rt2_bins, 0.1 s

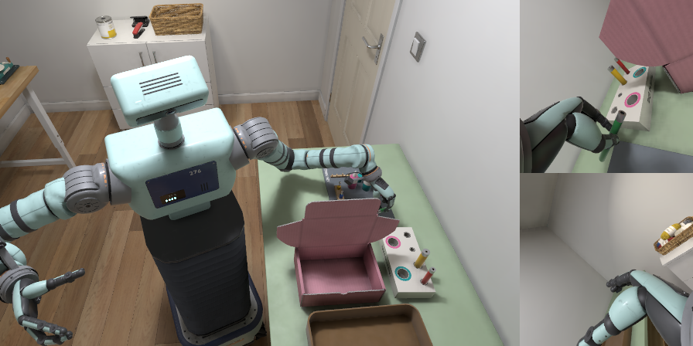R 413 -244 1268, 29 95 10, 96 -29 -2, 81, tips 13 -10 103, 18 89 104, 3 90 105. L 254 608 891, 18 6 -98, -88 -44 -19, 1, tips 13 -30 105, 14 -50 106, 5 -37 57. Base. Camera 751 -40 1804, -65 26 -72, 39 92 -2

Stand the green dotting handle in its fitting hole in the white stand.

0 128 128 128 128 128 128 0 128 128 128 128 128 128 128 128 128 134 129 132 118 121 135 255 128 128 128 128 128 128 128 128 128 128 128 128
